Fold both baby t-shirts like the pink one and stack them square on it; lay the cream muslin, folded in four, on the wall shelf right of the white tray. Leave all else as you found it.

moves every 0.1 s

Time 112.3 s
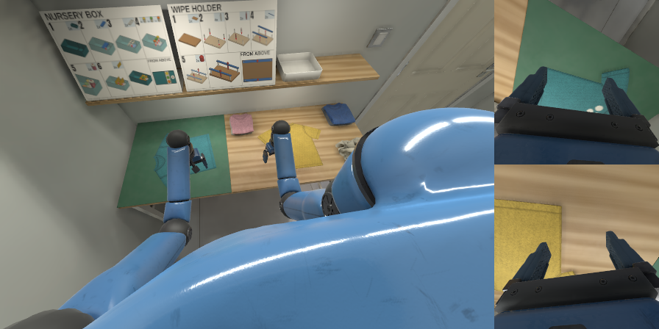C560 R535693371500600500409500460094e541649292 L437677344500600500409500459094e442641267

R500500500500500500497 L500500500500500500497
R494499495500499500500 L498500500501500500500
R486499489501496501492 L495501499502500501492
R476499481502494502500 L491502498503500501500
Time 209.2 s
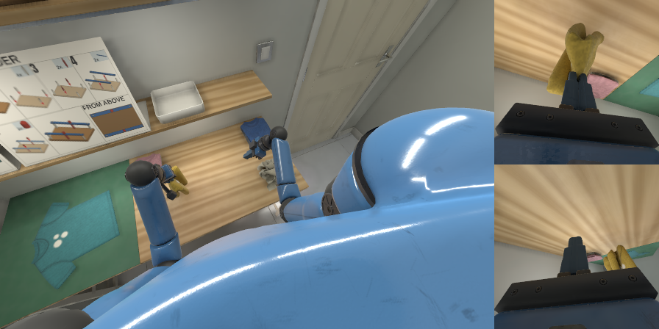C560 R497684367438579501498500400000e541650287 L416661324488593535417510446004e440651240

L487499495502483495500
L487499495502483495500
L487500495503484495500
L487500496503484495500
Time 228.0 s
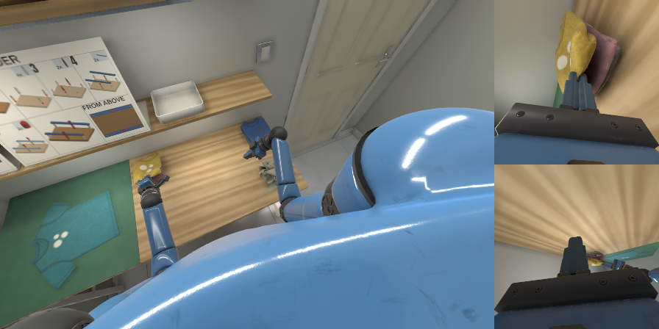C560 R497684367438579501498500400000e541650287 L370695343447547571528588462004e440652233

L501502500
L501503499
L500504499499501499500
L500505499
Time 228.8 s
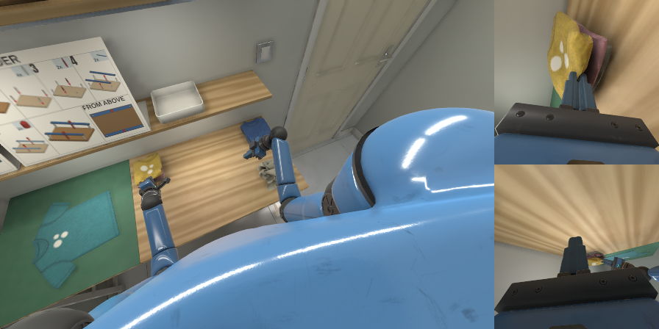C560 R497684367438579501498500400000e541650287 L371699342450550571529587460004e439652233

L501504499
L500503500499501500500
hold
L500500500
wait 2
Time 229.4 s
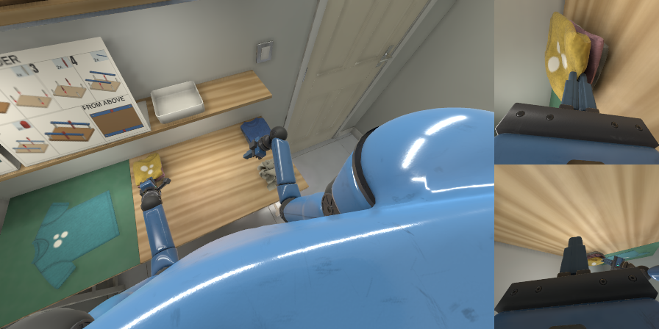C560 R497684367438579501498500400000e541650287 L371700342451550571528586458004e439652233

L500498500500500500510
L499497501500500500514
L499497501
L499497501500500500520
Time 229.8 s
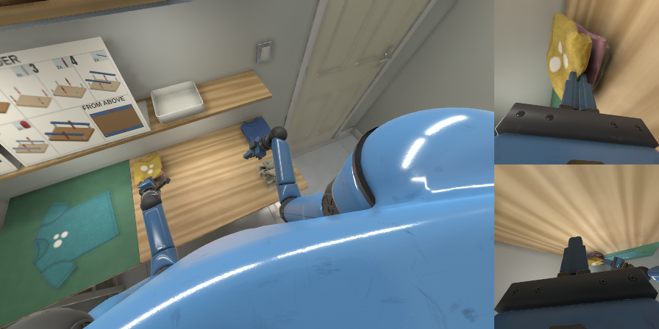C560 R497684367438579501498500400000e541650287 L371699342451550571528587458010e439652233

L499497501
L499496502
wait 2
L500499500
hold
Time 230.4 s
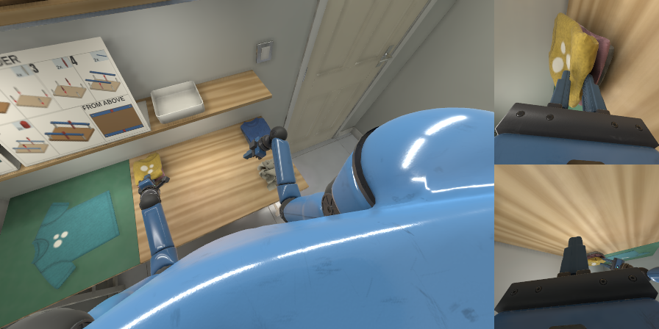C560 R497684367438579501498500400000e541650287 L370698343451550571528586458024e439652234

hold
hold
L501500497
L503501494
L506501491
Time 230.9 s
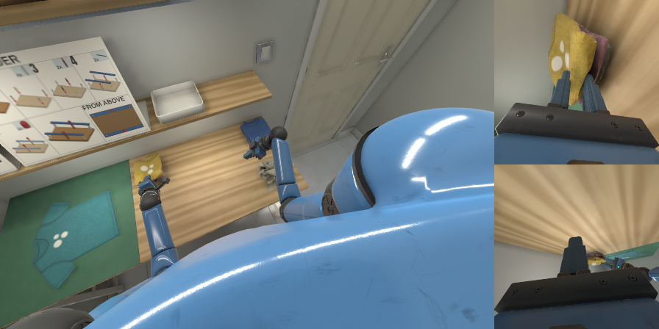C560 R497684367438579501498500400000e541650287 L371698341451550571528587458024e439652232

L507501488
L508500488
L508499488
L508498489
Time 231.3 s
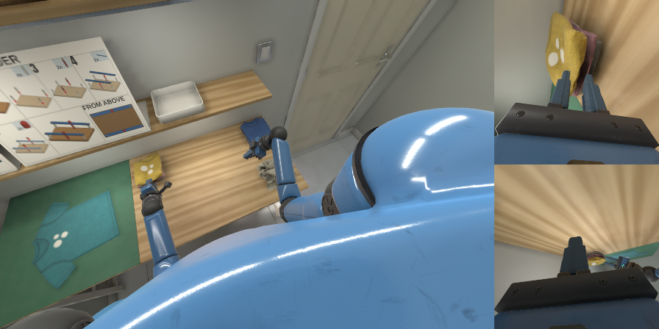C560 R497684367438579501498500400000e541650287 L375698336451550571528586458024e443652227

L508497489
L507495489
L507494490
L506493491
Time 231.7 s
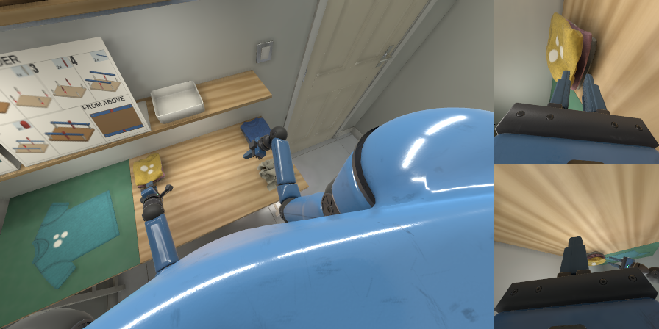C560 R497684367438579501498500400000e541650287 L378696331451550571528586458024e446652222

L506492491
L505490492
L505490492
L504491494
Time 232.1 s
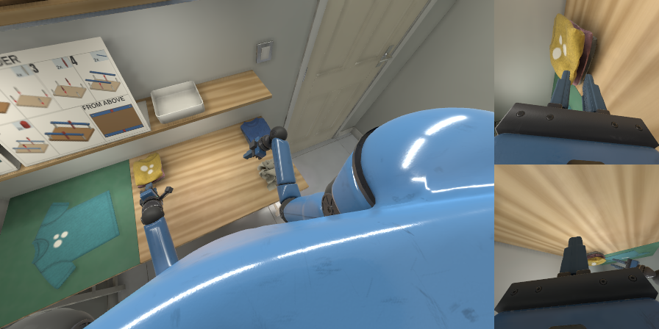C560 R497684367438579501498500400000e541650287 L380692328451550571528587458024e448652218

L502493496
L501497498
hold
hold
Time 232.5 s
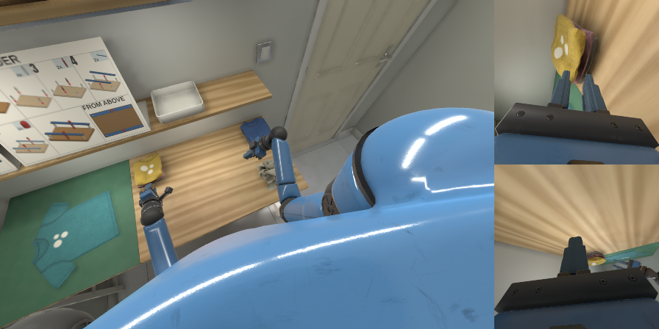C560 R497684367438579501498500400000e541650287 L381690327451550571528586458024e449652216

L494497507501500500496
L488495514503501501490
L483495520504502502500
L479495525504502503485
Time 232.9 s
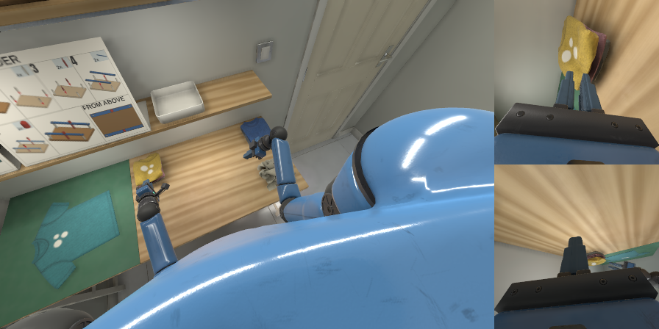C560 R497684367438579501498500400000e541650287 L375689334452546575526589462008e446652222

L478495527504502503500
L479497527504502502500
L479498529503501502500
L478499531501500501494
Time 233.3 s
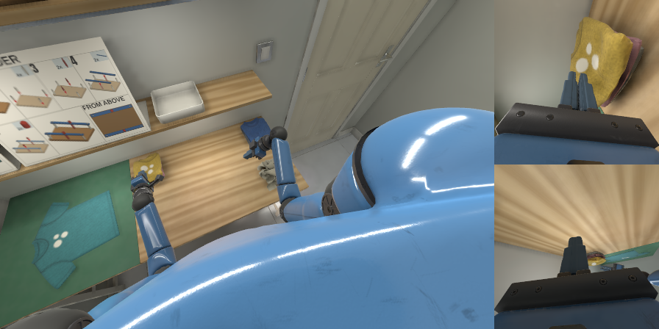C560 R497684367438579501498500400000e541650287 L365688347452540578522592466000e438652234

L478501531
L479502531
L482504526
L486506520
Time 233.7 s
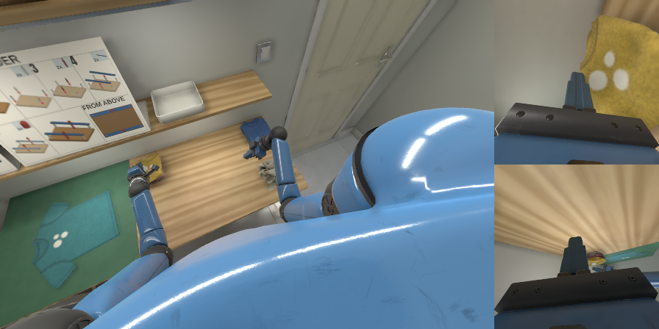C560 R497684367438579501498500400000e541650287 L356689359452541578522591466000e429648248

L491511512
L496514506
L499510501
L500503500
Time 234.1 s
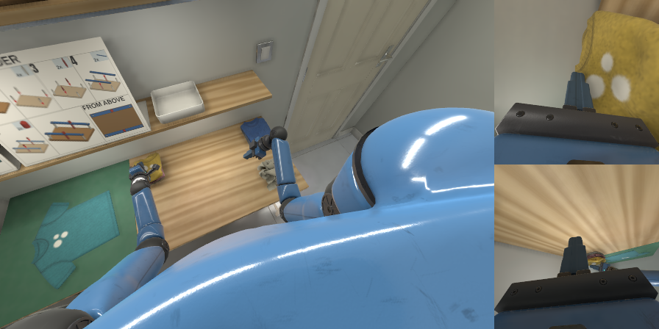C560 R497684367438579501498500400000e541650287 L354694362452541578522591466000e425645253

hold
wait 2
L500500500
L500502500
L500504500
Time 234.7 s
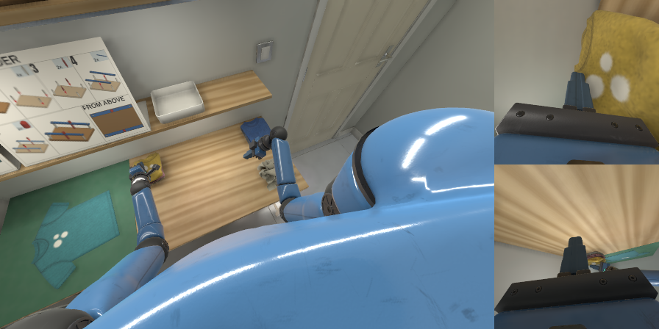C560 R497684367438579501498500400000e541650287 L354694362452541578522591466000e425645254

L500505500
L500505499
L500505499
L500506500
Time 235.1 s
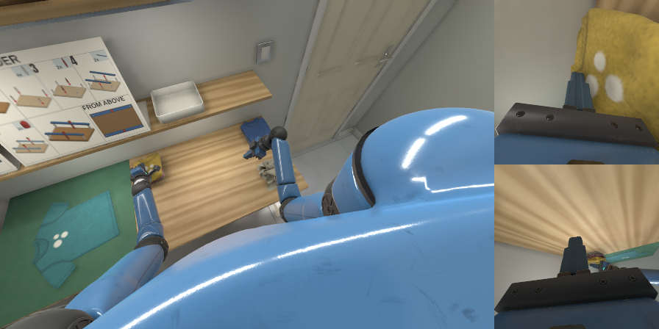C560 R497684367438579501498500400000e541650287 L354697362452541578522591466000e424645254

L500506500
L501506500
L501506499
L500506499
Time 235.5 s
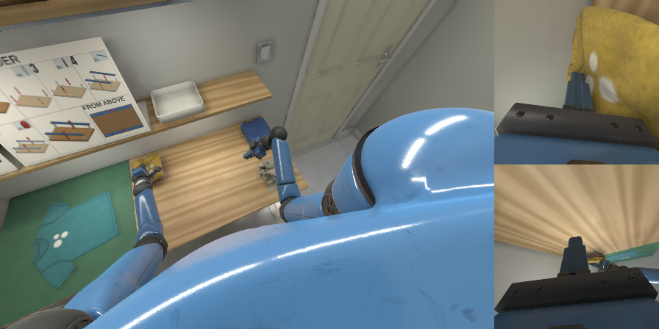C560 R497684367438579501498500400000e541650287 L354699362452540578522591466000e424644255

L500506500
L500500500500500500500
hold
hold
